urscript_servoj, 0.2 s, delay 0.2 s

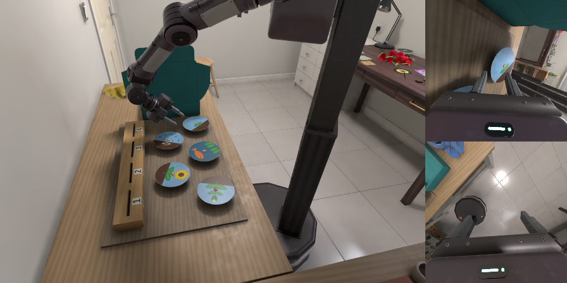R joints -4 118 -4 107 -73 24 110, 390 -475 399, 0 0 -100, 0 -100 0, 110. L joints 68 12 -136 33 -47 70 -99, 458 154 78, -51 -51 -69, -49 -49 72, 40. Torso joints 908. Base. Camera -32 921 637, 31 -73 -60, -92 -39 0
servoj([-0.0729, 2.0604, -0.0777, 1.8618, -1.2687, 0.4213, 1.9260]) # right
rq_move(0) # right
servoj([1.1845, 0.2122, -2.3728, 0.5739, -0.8190, 1.2206, -1.7305]) # left
rq_move(162) # left
set_torso([0.908])
set_base([0.000, 0.000, 0.0000])

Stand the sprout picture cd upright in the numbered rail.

servoj([1.1546, 0.2127, -2.3362, 0.5907, -0.8130, 1.1680, -1.7258]) # left
set_base([0.000, 0.000, 0.0001])
